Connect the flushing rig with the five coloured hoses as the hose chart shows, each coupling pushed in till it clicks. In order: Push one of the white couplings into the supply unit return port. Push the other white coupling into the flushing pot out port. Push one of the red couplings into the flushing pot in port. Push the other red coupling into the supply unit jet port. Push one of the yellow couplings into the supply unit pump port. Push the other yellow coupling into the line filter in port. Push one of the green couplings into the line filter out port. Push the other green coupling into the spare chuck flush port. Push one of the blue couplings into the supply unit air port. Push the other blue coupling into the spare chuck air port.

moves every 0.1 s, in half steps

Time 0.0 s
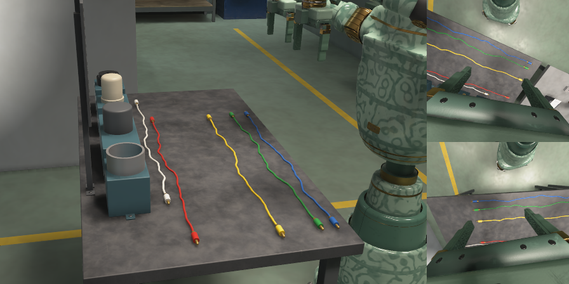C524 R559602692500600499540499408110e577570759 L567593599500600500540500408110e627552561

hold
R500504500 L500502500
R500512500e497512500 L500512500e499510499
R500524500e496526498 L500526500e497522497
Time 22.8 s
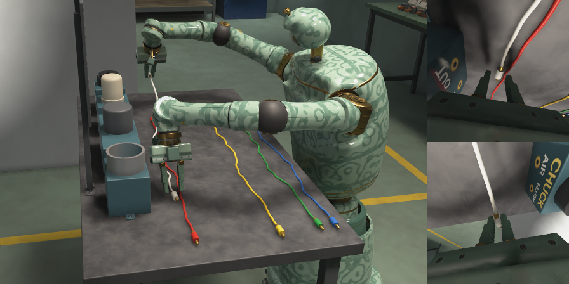C524 R442658750487591538405499470015e512617763 L478684567512591461596500529032e541626569

L503512500
L503504500
hold
hold
L500498500500500500488
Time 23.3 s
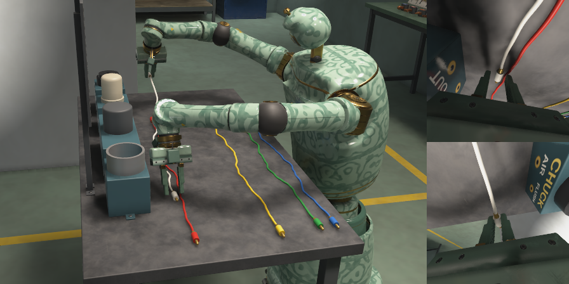C524 R441658750487591538405499470015e512617763 L478686567511591461596500529032e541627568

hold
hold
hold
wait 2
L500498500
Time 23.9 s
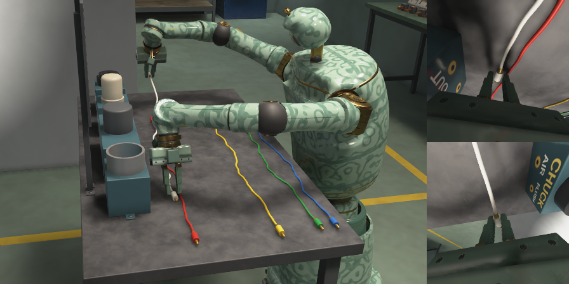C524 R442658750487591538405499470015e512617763 L478686567511591461596500529020e541627568

L499498499
L494498497
L494498497
L496500498500500500507
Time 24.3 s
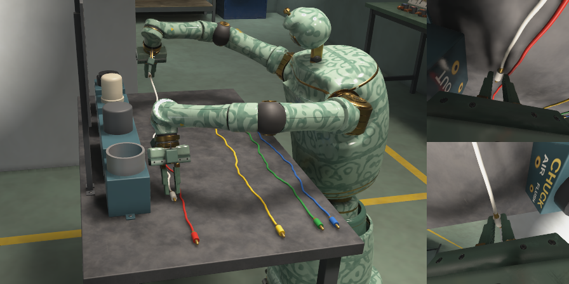C524 R441658750487591538405499470015e512617763 L477685566512591461596500529020e540627569

hold
hold
hold
L501500501
L501506501
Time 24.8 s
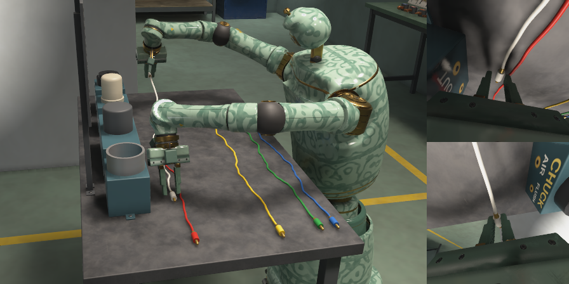C524 R442658750487591538405499470015e512617763 L477686566512591461596500529027e540627570

L500510500
L501512499
L503508500
hold
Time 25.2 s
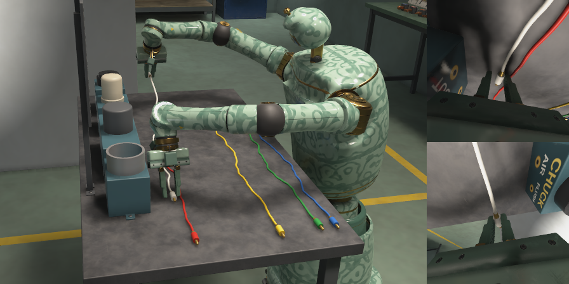C524 R442657750487591538405499470015e512617763 L476688566511591461596500529027e540629570

hold
L503506500500500500473
hold
hold
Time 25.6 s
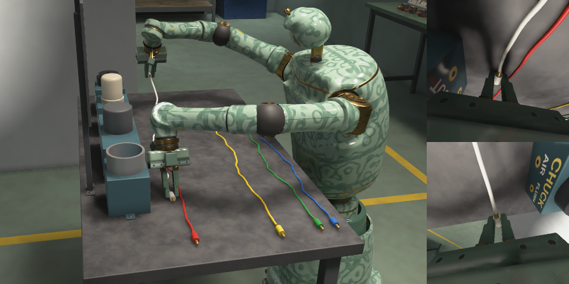C524 R442658750487591538405499470015e512617763 L477688566512591461596500529015e540629570

hold
hold
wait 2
R503498500 L504478502
R506500500 L510452505
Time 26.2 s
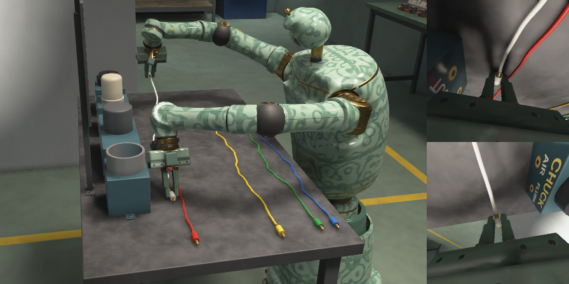C524 R442658750487591538405499470015e512617763 L477687566512591461596500529014e540628570

R511498500 L518422508
R517496500 L525404509
R523494498500498500500 L532398508500504500500e529442487
R530488494499492501500 L539404507499508499500
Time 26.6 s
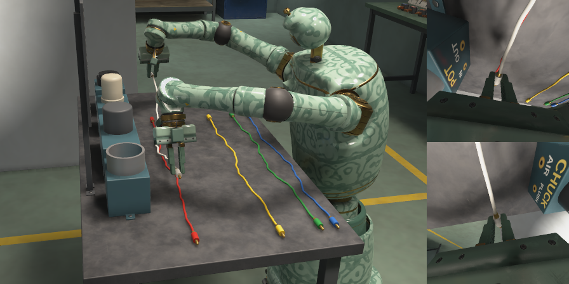C524 R445657750486591538405499469015e514616765 L482668568510591461596501527014e545616567

R540474484499482501500 L544416505499520499500
R546462476497472503500 L545428504500530500500
R546458470497468503500 L542440501500534500500
R548456466497466503500 L541446503500536500500
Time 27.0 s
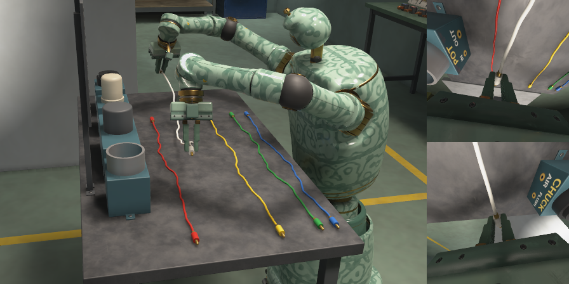C524 R454650745477591534412495452015e520613773 L491652569502591459600502508014e555606561

R549454459497466503500 L542448507501536499500
R552452450496468504500 L545444510501536499500
R558450439496468504500 L546442514500534500500
R558452431497468503500 L546444520500532500500
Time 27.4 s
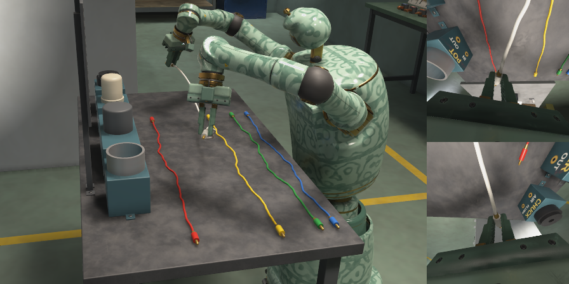C524 R465640734466591525427491432015e525609776 L500640571490591460598502480014e566599556

R556454425496472501500 L543450522499530499500
R556456419496474501500 L539454527499530499500
R555458415497476500500 L536458529500526500500
R552460415497476500500 L533462529501524499500
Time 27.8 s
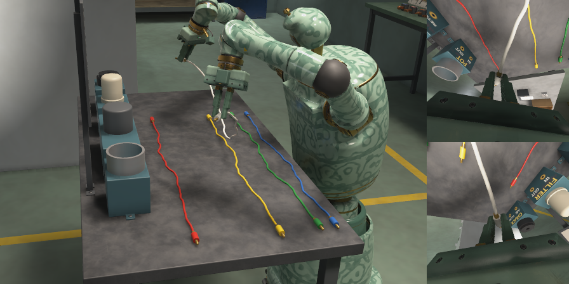C524 R475632720461591517441489420015e525603772 L507631576483591462592502461014e575594554

R543466423496480501500 L528472526501518499500
R534472434496486501500e485484464 L521478525500514500500
R527480450497490500500 L515484519500510500500
R518486464499492499500 L511490512500508500500
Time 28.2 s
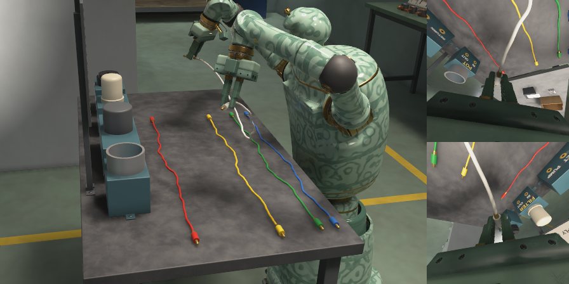C524 R484625703458590509452487413015e523599765 L513625582478591465586502449014e578592555

R510492479 L507496507
hold
hold
hold
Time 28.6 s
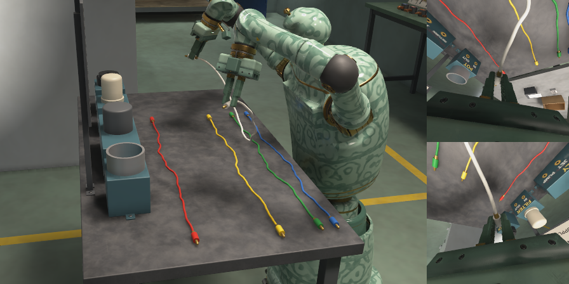C524 R486624700459591508454487412015e522598763 L514625583477591466585502447014e578592555

hold
hold
B500503500
B500513501
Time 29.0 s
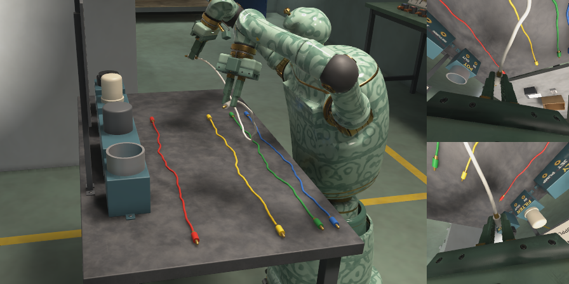C524 R486624700459591508454486412015e522598762 L514625583477591466585501447014e579592554

B499527501
L503500492503500500500 B498538502
B498541502
B499536501
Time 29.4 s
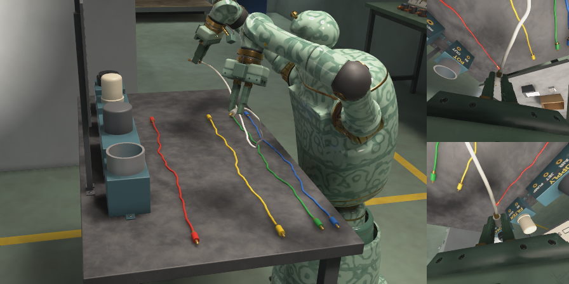C524 R490624684458591508454487412015e526598748 L518625567477591467585502448014e583592540

B500525501
hold
hold
hold
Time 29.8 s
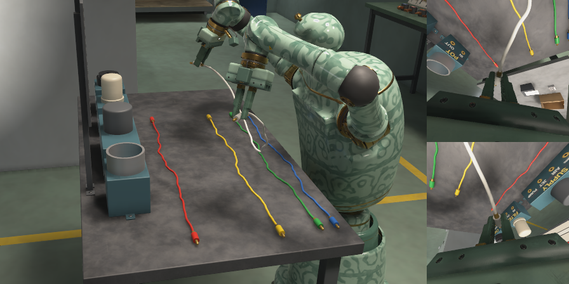C524 R491624679459591508454487412015e527598741 L520625562477591466585502448014e585592534

hold
hold
hold
hold
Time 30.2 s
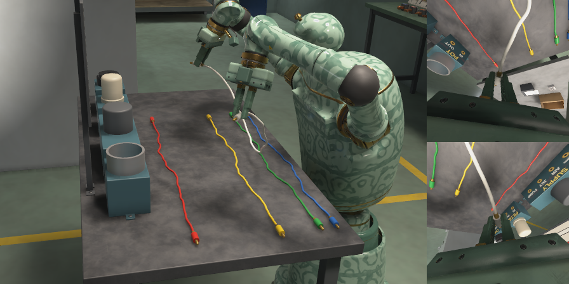C524 R491624679458591508454487412015e527598741 L520625561477591466585502448014e585592534

hold
hold
hold
R496502476499492501500 L490500504500508500500
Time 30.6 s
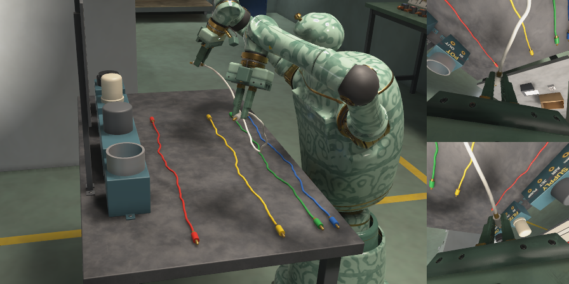C524 R491624679458591508454487412015e527598742 L520625561477591466585502448014e585592534

R491506447499484501500 L474504508500518500500
R485512420496476501500 L460514510500526500500
R480520403494472503500 L453520511501532501500
R479528396494470503500 L447526514501534501500
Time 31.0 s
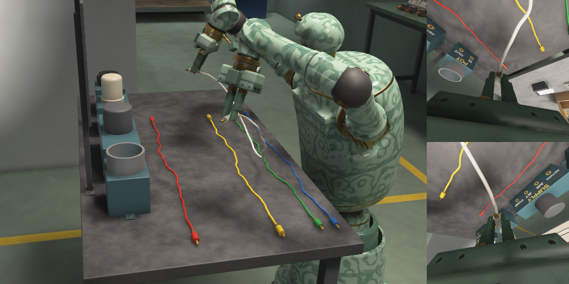C524 R487627663457590499469484406015e521599732 L512627564472591471575502433014e581594534

R479534396493470501500 L446534516501534501500
R477540403493470501500 L447540517501532501500
R474546406494472503500e466544438 L446544518501530501500
R474550409494474503500 L444548517501528501500
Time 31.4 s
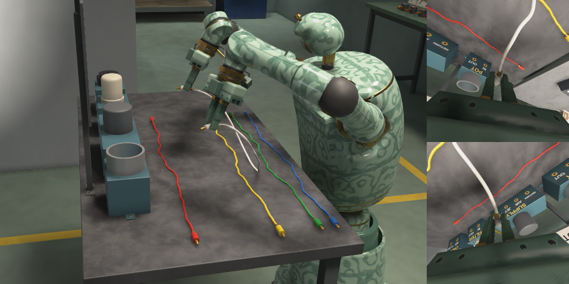C524 R482636642458590487490481402015e514606718 L500636567466591479557502418014e573600534

R471554412494474500500 L444554517501528501500
R471558417494476500500 L446560518501526501500
R471564423496478501500 L447564517501522501500
R471572428496482501500 L449572516501520501500
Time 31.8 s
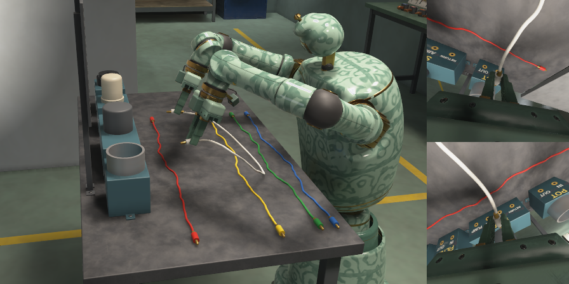C524 R475649623461589478507479403015e509616705 L487649571462592486540503409014e565608535

R471578434496484501500 L451580516501518501500
R469584441496484501500 L454584516501516501500
R472584450496486501500 L459584514501516501500
R476576457496490501500 L463578513500512503500
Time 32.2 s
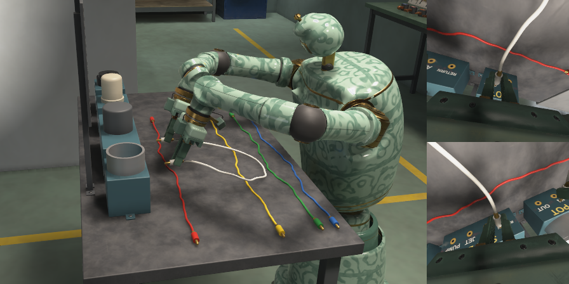C524 R468667610464589471518477405015e507628695 L477667574461592492528503404014e558618537

R480564467497494500500 L469566510500508503500
R485548476499494501500 L479550509500506500500
R489534486499496501500e502532482 L486534505500504500500
R494518494 L493518504
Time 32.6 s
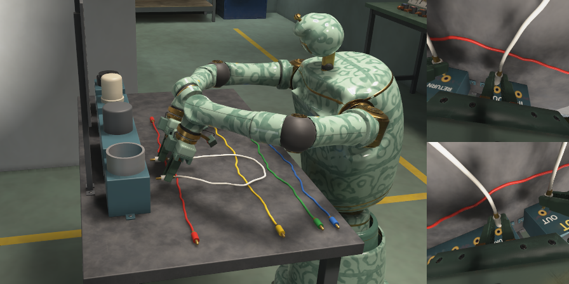C524 R464678604466589469522475406015e508636689 L472679576460592493524503403014e554625539

hold
R503500500
hold
hold
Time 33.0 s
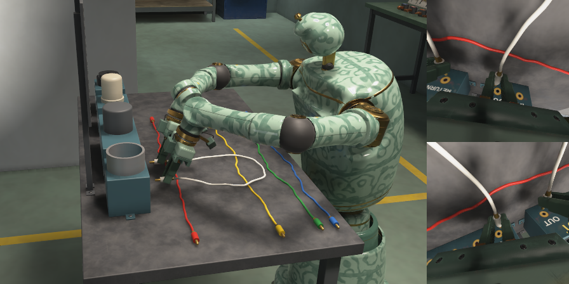C524 R464679604465588469522475406015e508637689 L471680576460591494523503403014e553625539

hold
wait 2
R489496505 L490498490
R476496509 L481498480500502503500
R473498509 L481498480
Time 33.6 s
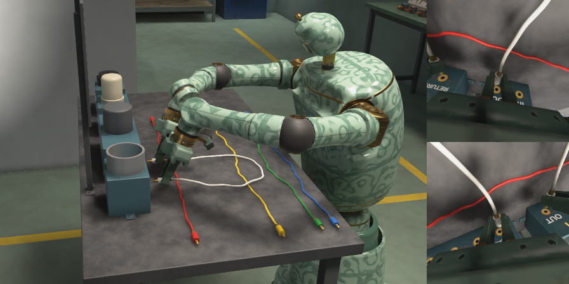C524 R462679605466588469522475406015e508637689 L469680574459591494523504403014e553626540

R482498504 L486498485
R491498503 L493498496
hold
hold
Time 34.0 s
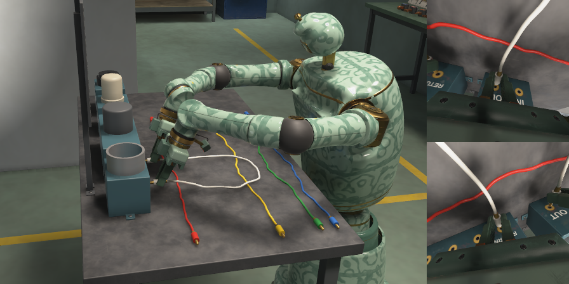C524 R459679606465588469522475406015e508637689 L467680572459591494523504403014e553626540

hold
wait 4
R496498496 L496496498
R490498495 L490496495
R487498495 L486498497
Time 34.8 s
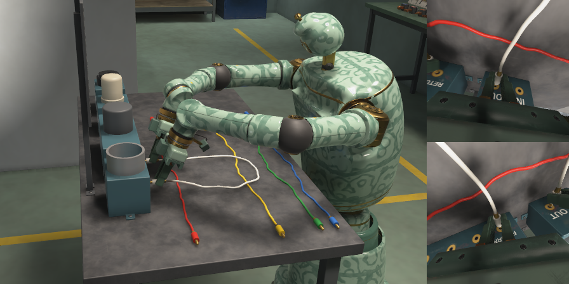C524 R458679605466588469522475406015e508637687 L466680571459591494523504403014e552626541

R485498495 L484498498
R482496495 L483498497
R478498494 L476498495
R472498491 L472498494
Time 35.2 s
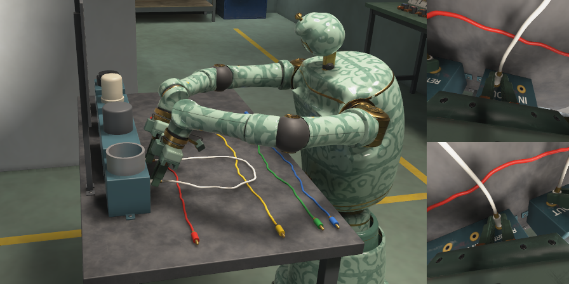C524 R455679605467589469522475406015e509637684 L463680571460592494523504403014e550627543

R469498491 L469500494
R469498491 L469500494
L477498497498500507500
hold
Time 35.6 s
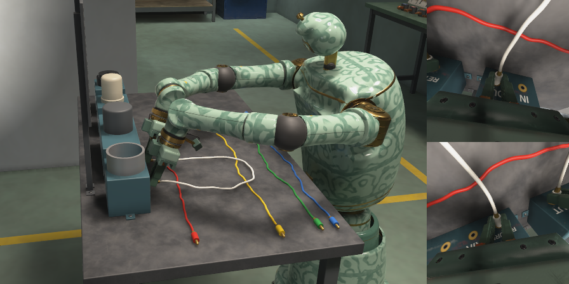C524 R454679604468590470521476405015e511637680 L462680570461592494524503403014e549627546

hold
R490498495 L490498498
R500498500 L501498501
R503498500 L504498502
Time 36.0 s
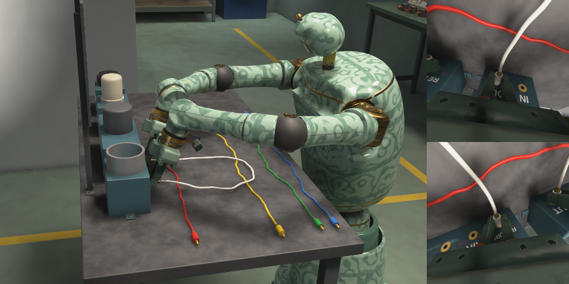C524 R454679604466589469522476406015e509637683 L462680570460591493524503403014e550627544

hold
hold
R499498499 L499498501
R496498498500500500524 L497498500500502500524
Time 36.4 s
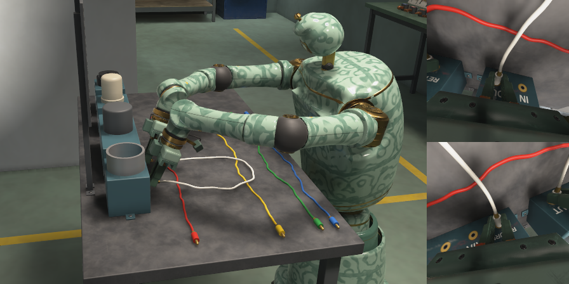C524 R454679604466589469522475406015e509637684 L462680570459591493523504403014e550627543

hold
hold
hold
R504494502 L503494500
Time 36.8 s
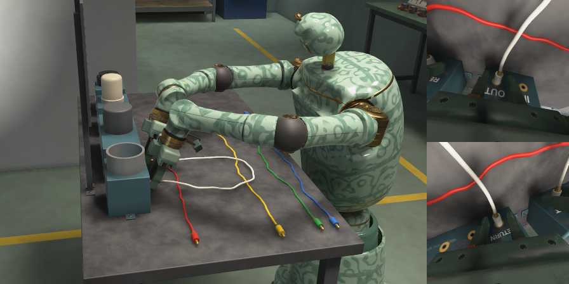C524 R453679604466589469522475406039e509637683 L462680570459591494522504403038e550627544

R511474503 L510474502500498500500
R517452512501502501500 L520452501500496500500
R516440537501514501500 L530442488500486500500
R510446563503526500500 L533448471500474500500
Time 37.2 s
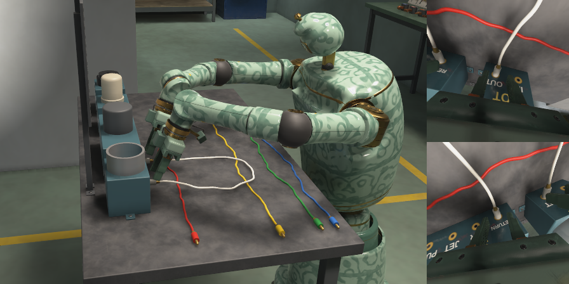C524 R456670607464589471518476405039e508632688 L465671569459591492527504404038e552622542

R497470578506532500500 L528470460499466499500
R489492582506536500500 L524492455499462499500
R488504586507538499500e493494545 L521502452499462499500
R489504587507538499500 L522502454499462499500
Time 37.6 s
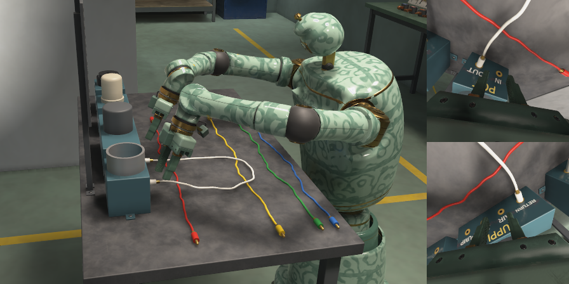C524 R454667625458589484493480402039e507627699 L471668560463591481552503415038e556618539

R489504587507540499500 L522502454499462499500
R489504587507538499500 L524500455499462501500
R492504587506538497500 L524502455500462500500
R492502587506538497500 L524502455499462499500
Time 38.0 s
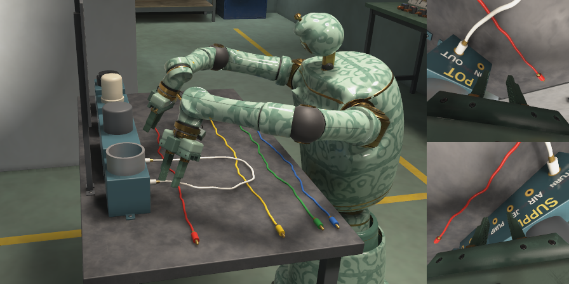C524 R452668644456590500466484408039e507625709 L475669550470591471574503433038e558618537

R492504587507540496500 L524502455499462499500
R493504586507540496500 L527502455499462499500
R495502585507538496500 L527502455499464499500
R496502586506538497500e505498534 L525504457499464499500
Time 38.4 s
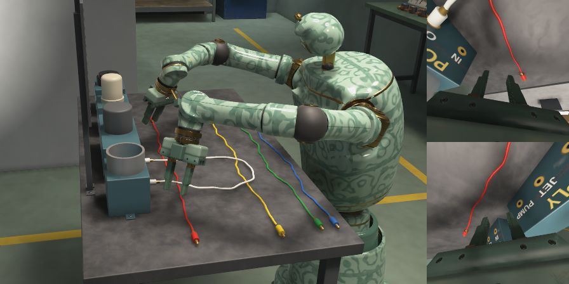C524 R451669662462591516440489421039e508623716 L481670540481591464590502457038e559617536

R495502588504538496500e503498530 L525504457500462500500
R495504585506538494500e505498526 L525502457500462500500
R496502583506538494500 L525502457499462499500
R496504583504538496500 L525502460500462497500e499508499
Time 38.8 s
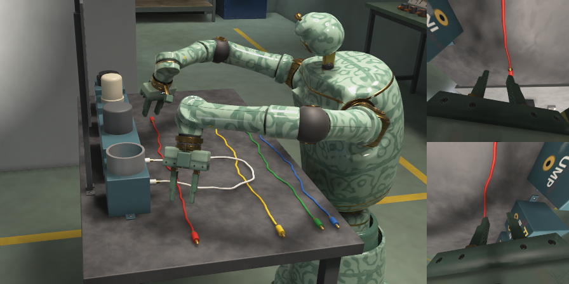C524 R450670681471591529420494441039e509622723 L486671530492591460599501484038e560617535

R495502585504538496500 L525502460501462499500
R496502581503536494500 L524502458500464500500
R498500571503534494500 L522502462499468499500
R500502561503528497500 L521502469499472499500
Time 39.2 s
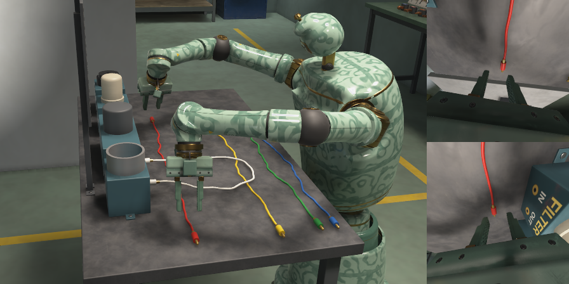C524 R449671698484592537406498465039e510622727 L491671522504591460599500511038e560619535

R499502548503520497500 L515502478500478500500
R501500533500514497500 L510500485500486500500
R501498516501508499500 L506498492
L503498497500498500500
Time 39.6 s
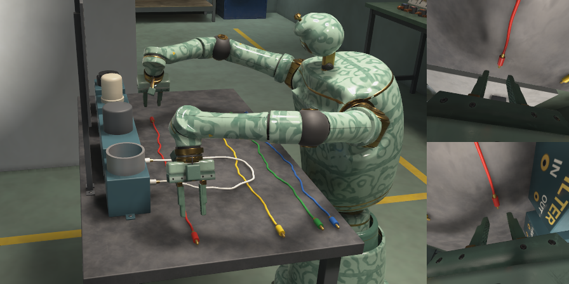C524 R448671705490591539403500476039e511622729 L493672518509591461597500523038e560619534

R500498500500500500500
hold
R503502500 L501502501
R503522500 L504520502
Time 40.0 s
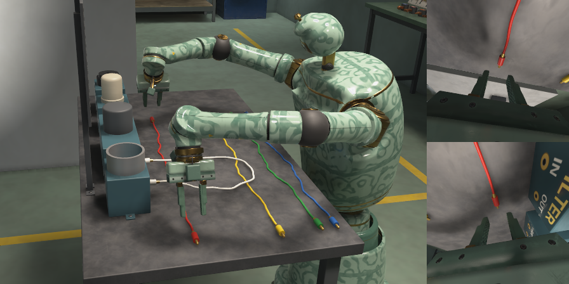C524 R448671705490591539403500476039e511622729 L493672518509591461597500523038e560619534

R501542501 L507542502500498500500
R500552503 L507552502
R501550501 L506550500
R501542501 L503542500
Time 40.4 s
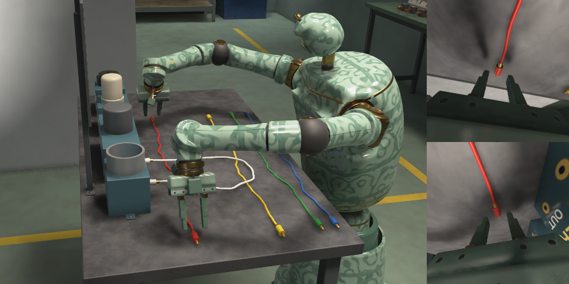C524 R448682706490591540403500476039e510628730 L494682518510591461597500524038e561624533

R501534499 L503534500
R501524499 L501522501
R501514501 L501514501
L500506500
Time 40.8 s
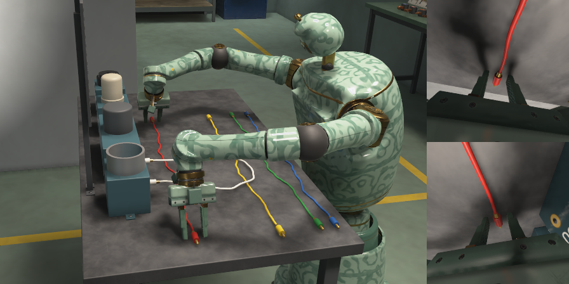C524 R448687706490591539403500476038e509631730 L494688518510591461597500524038e560627532

R501502501
hold
R501502501500502500461 L501502499500500500462
hold
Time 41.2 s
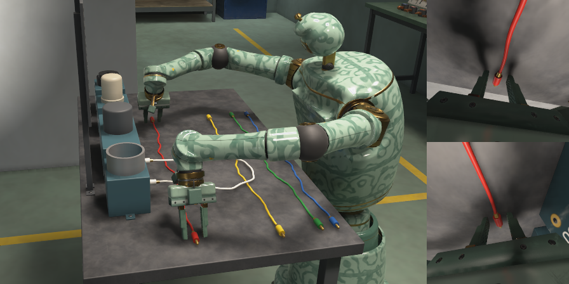C524 R448687706490591539403500476028e509631730 L494688518510591461597500524032e560627532

hold
hold
hold
hold
R506480503 L504480502
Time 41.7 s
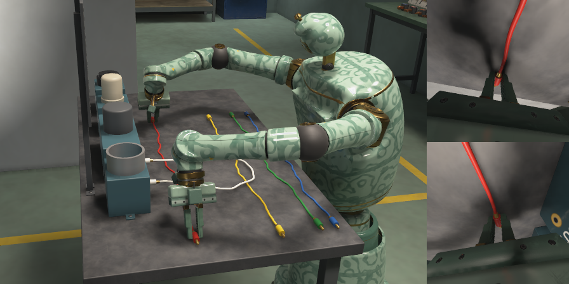C524 R449687706490591539403500477015e509631730 L494688518510591461597500524014e560627532

R515452505 L510454502
R531424506e515460524 L525424506
R548412510e520450530 L542412512
R561414512e529446539 L558414517
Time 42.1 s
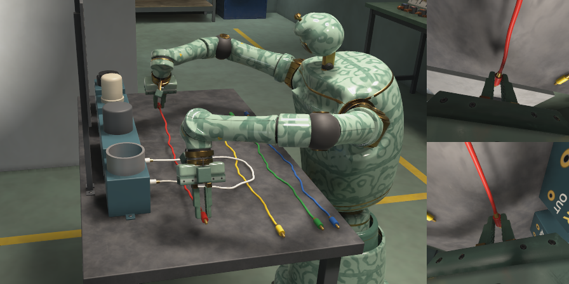C524 R456671707489592539403499476015e513623736 L501672520509591461597501523014e566619530

R572424512501500499500e533442540 L570424522
R583436512501496499500 L581436525500504497500
R593444511500492500500 L590446528500508497500
R599452511500488500500 L594452532500512497500
